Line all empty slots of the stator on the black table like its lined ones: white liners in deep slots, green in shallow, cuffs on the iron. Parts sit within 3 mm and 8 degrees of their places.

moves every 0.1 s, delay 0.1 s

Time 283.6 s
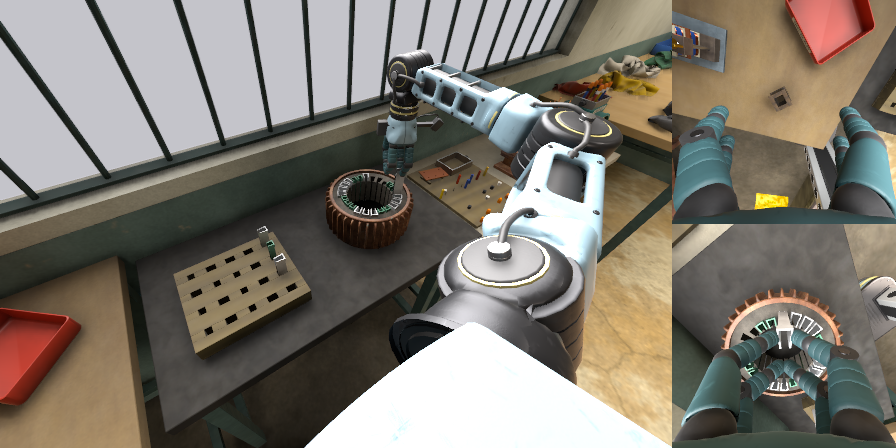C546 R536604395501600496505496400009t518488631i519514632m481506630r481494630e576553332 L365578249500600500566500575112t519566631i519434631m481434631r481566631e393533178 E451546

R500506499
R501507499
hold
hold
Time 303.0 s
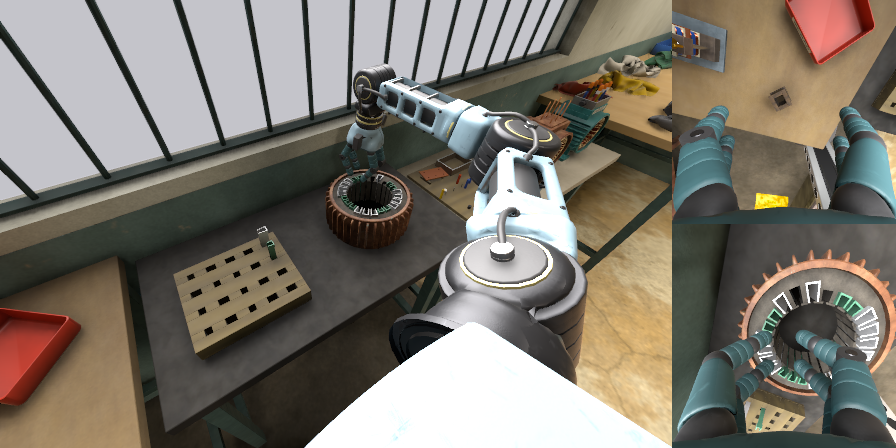C546 R514611400494600504583507445024t518480631i519520631m481519631r481481631e565559338 L365578249500600500566500575112t519566631i519434631m481434631r481566631e393533178 E451546

R431499435497514499500
R430500435497514499500
R430500435497514498500
R431500436498514498500
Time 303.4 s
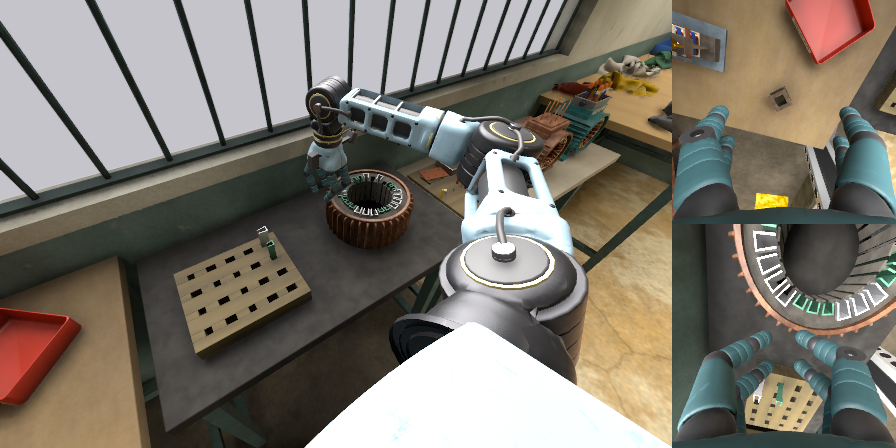C546 R491611380496600503573504432023t518480631i519520631m481519631r481481631e560562341 L365578249500600500566500575112t519566631i519434631m481434631r481566631e393533178 E451546

R433500438498513498500
R441500446498513499500
R451502454498512499500e456509503
R465510467499509500500e466507501
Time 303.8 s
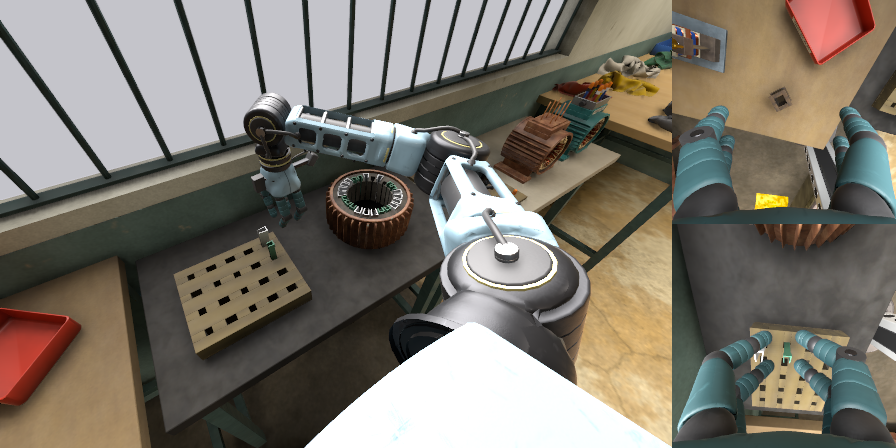C546 R469611360499600501561501421023t518480631i519520631m481519631r481481631e544567344 L365578249500600500566500575112t519566631i519434631m481434631r481566631e393533178 E451546

R476519478499506500500
R488529488
R495534494
R500531498
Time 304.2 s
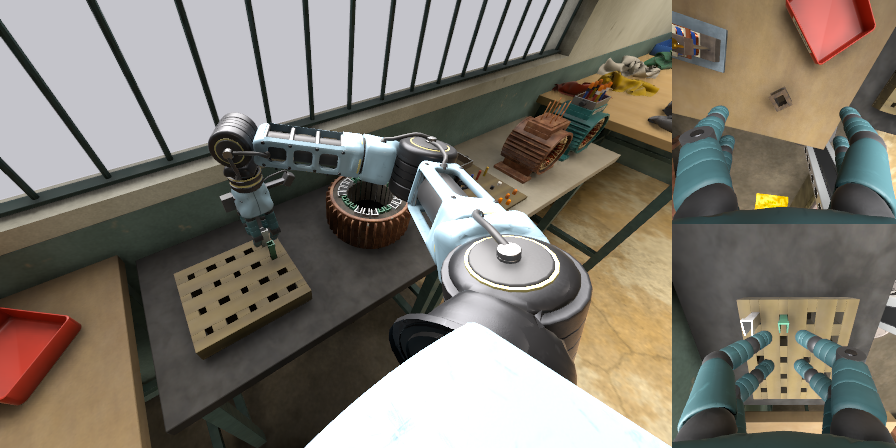C546 R459616351500600500554500416023t518480631i519520631m481519631r481481631e535569344 L365578249500600500566500575112t519566631i519434631m481434631r481566631e394533178 E451546

R501523499
R501513500
hold
hold
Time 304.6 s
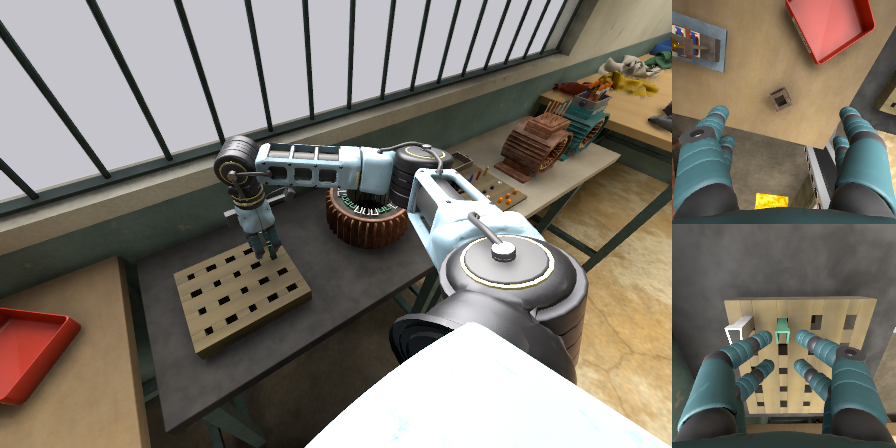C546 R459625350500600500554500416023t518480631i519520631m481519631r481481631e535572343 L365578249500600500566500575112t519566631i519434631m481434631r481566631e393533178 E451546

hold
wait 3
R502499500
hold
hold
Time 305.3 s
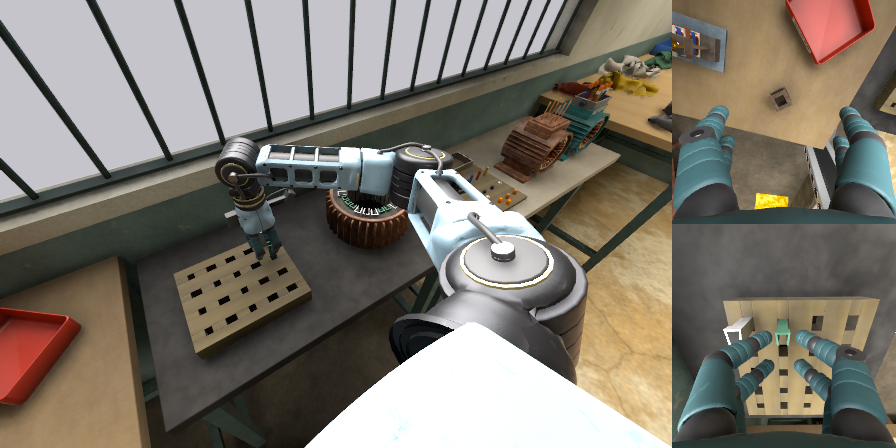C546 R459625351500600500554500416023t518480631i519520631m481519631r481481631e535572343 L365578249500600500566500575112t519566631i519434631m481434631r481566631e393533178 E451546

hold
Rt500504500i500494500m500495500r500504500
hold
Rt500504500i500494500m500495500r500504500
Rt500504500i500494500m500495500r500504500
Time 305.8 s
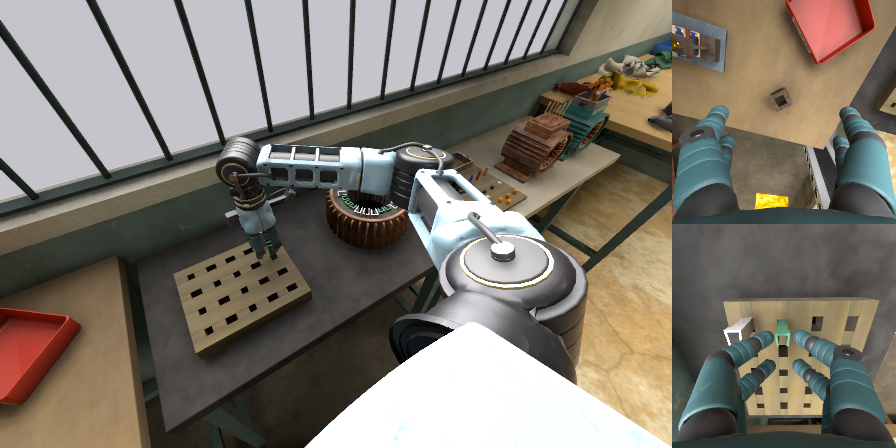C546 R459625351500600500554500416017t518483631i519516631m481516631r481483631e535572343 L365578249500600500566500575112t519566631i519434631m481434631r481566631e393533178 E451546

Rt500504500i500494500m500495500r500504500
Rt500499500i500499499m500495500r500504500
Rt500499500m500495500r500504500
Rm500495500r500504500
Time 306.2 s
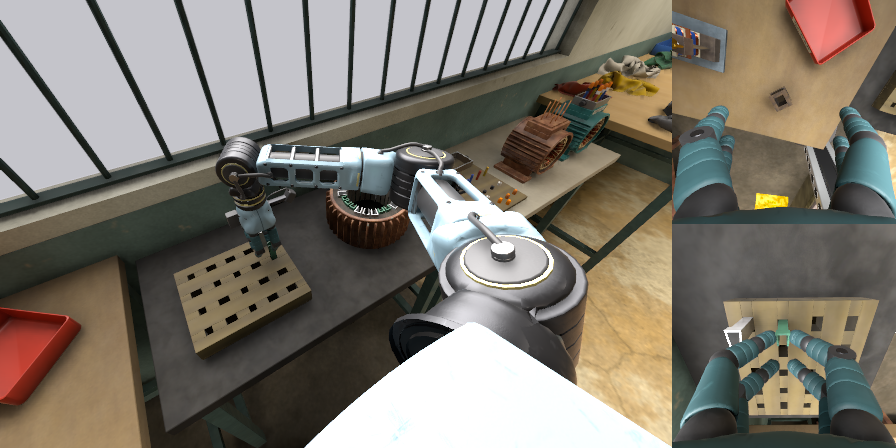C546 R459625351500600500554500416012t518485631i519513632m481511631r481488631e535572343 L365578249500600500566500575112t519566631i519434631m481434631r481566631e393533178 E451546

Rm500495500r500504500
Rm500496500r500504500
Rr500504500
Rt500502499i500498499m500498499r500502499
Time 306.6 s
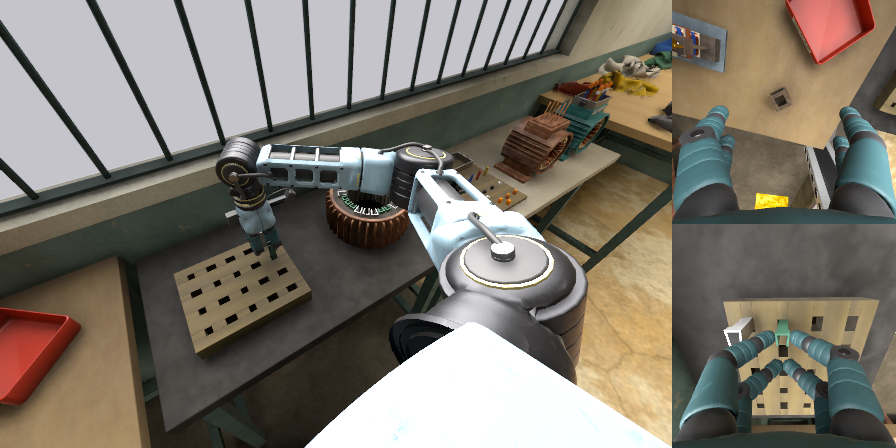C546 R459625351500600500554500416013t518484631i519513631m481506632r481492631e535572343 L365578249500600500566500575112t519566631i519434631m481434631r481566631e393533178 E451546

Rt500506498i500492497m500492496r500507496
Rt500509497i500487495m500487493r500512494
R501498500t500509496i500486494m500485492r500513493
R501490499t500509497i500486494r500513494
R501478499
R501459499
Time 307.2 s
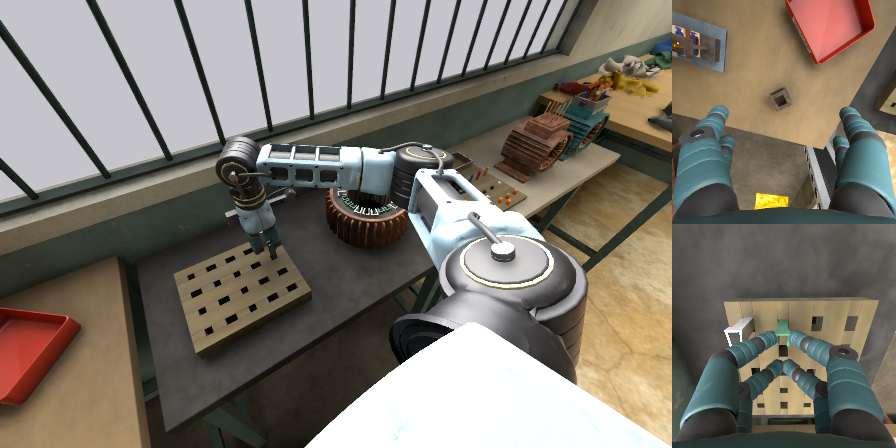C546 R459625351500600500554500416009t518486630i519512630m481504630r481493630e535572343 L365578249500600500566500575112t519566631i519434631m481434631r481566631e393533178 E451546

R501443500
R502435501
R505437503500499500500
R514453508500497500500
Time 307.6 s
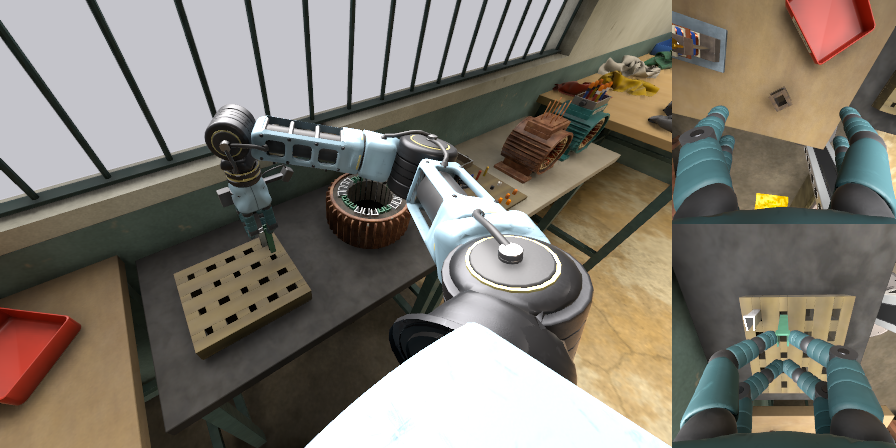C546 R459609351499600500554500416009t518486631i519512630m481504630r481493630e535567344 L365578249500600500566500575112t519566631i519434631m481434631r481566631e393533178 E451546

R524472515500495499500
R537487526500494499500
R548495534500494499500
R558499542500494500500
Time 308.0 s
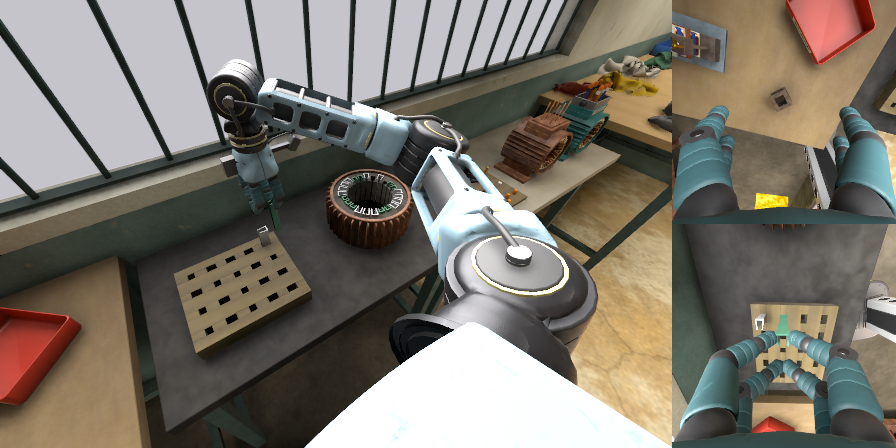C546 R466596355500600500558500418009t518486631i519512630m481504630r481493630e539563345 L365578249500600500566500575112t519566631i519434631m481434631r481566631e394533178 E451546

R565500547500494500500
R569500549499494499500
R570499550500494499500
R570499550500494499500
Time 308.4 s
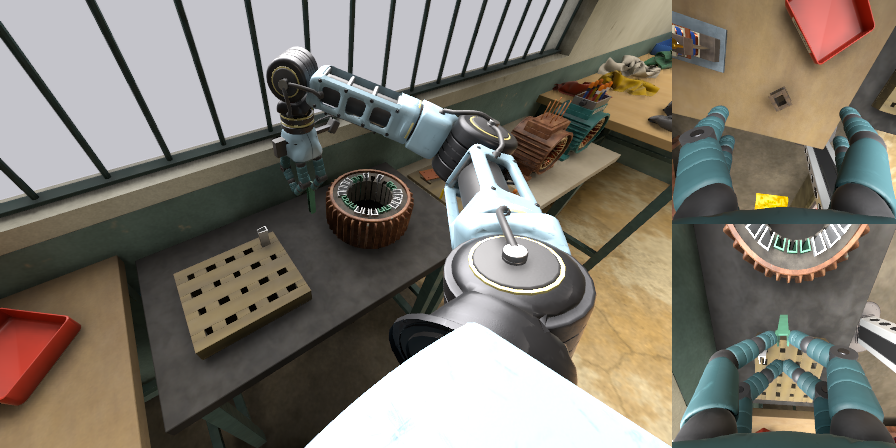C546 R486596371500600499563500423009t518486631i519512630m481504630r481493630e554560342 L365578249500600500566500575112t519566631i519434631m481434631r481566631e393533178 E451546

R570499550500494499500
R570499550500494499500
R567500548500494499500
R561500543500494499500
